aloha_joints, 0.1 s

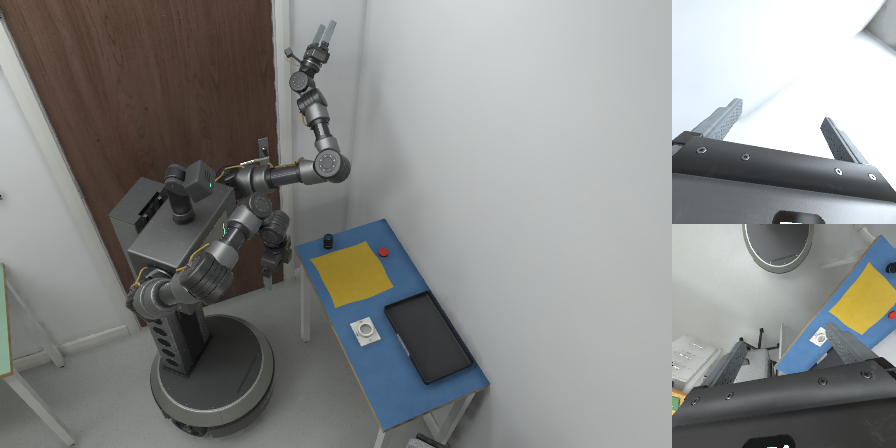R joints 139 9 -90 103 -84 49 -173, 384 -44 1223, 0 0 -100, 0 100 0, 110. L joints 110 8 52 116 -3 -52 139, 244 699 1595, 12 74 66, 53 -61 59, 110. Torso joints 703. Base. Camera 828 -904 2597, -19 61 -77, 94 35 5
[1.915, 0.141, 0.900, 2.029, -0.055, -0.908, 2.429, 1.00, 2.433, 0.150, -1.579, 1.805, -1.462, 0.855, -3.011, 1.00, 0.703, 0.000, 0.000, 0.000]

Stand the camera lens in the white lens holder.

[1.749, 0.282, 0.678, 2.044, -0.165, -1.043, 2.432, 1.00, 2.435, 0.149, -1.581, 1.801, -1.464, 0.857, -3.016, 1.00, 0.702, 0.000, 0.000, 0.000]
